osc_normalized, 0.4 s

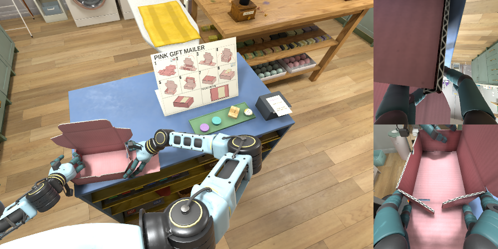R 422 -85 828, 6 76 -65, 100 -7 0, 112, tips 18 -67 131, 19 83 121, -19 63 132, -19 -59 134. L 476 123 859, 81 -14 -56, 9 99 -11, 4, tips 19 8 131, 19 -12 127, -19 -9 130, -19 44 132. Base. Camera 26 -212 1627, 53 -17 -83, -27 -96 2

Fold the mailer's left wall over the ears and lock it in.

[-0.003, 0.000, 0.002, 0.000, 0.000, 0.000, -1.00, 0.000, 0.000, 0.000, 0.000, 0.000, 0.000, 0.000, 0.000, 0.000, 0.000, 0.000, 0.000, 0.001, -0.002, -0.004, 0.003, -0.005, -0.029, 1.00, 0.000, 0.000, 0.000, 0.000, 0.000, 0.000, 0.000, 0.018, -0.020, 0.000, 0.000, 0.000, 0.000, 0.000, 0.000]
